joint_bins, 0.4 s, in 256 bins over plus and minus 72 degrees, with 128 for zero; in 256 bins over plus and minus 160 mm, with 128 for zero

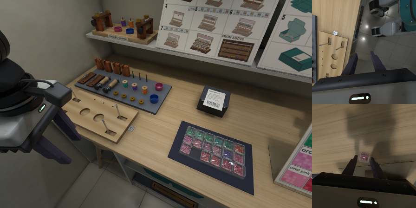R joints 89 69 -104 48 -74 95 -160, 388 -597 29, -23 21 -95, -67 -74 0, 51. L joints 113 62 -95 136 108 -93 -15, 300 220 162, 0 0 -100, -100 0 0, 51. Torso joints 273. Base. Camera 150 1 483, 69 1 -72, 1 -100 0

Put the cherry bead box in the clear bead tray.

129 128 128 128 128 128 128 63 128 128 128 128 128 128 128 101 128 128 128 128
